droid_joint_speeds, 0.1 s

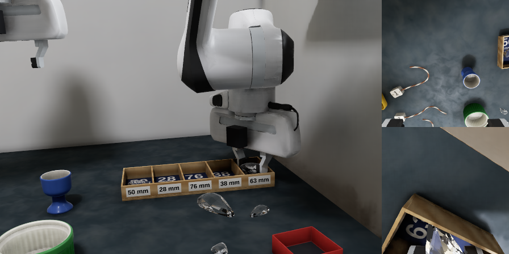R joints 16 34 -11 108 9 38 49, 689 -299 32, 0 0 -100, -76 -65 0, 35. L joints 19 14 5 104 -1 63 24, 633 120 250, 0 0 -100, 0 -100 0, 80. Camera 4 -205 267, 97 3 -22, 2 -100 -4

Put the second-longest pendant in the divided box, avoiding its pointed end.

[0.02, 0.07, -0.02, -0.03, 0.05, -0.04, 0.16, 0.66, 0.00, 0.00, 0.00, 0.00, 0.00, 0.00, 0.00, 0.00]
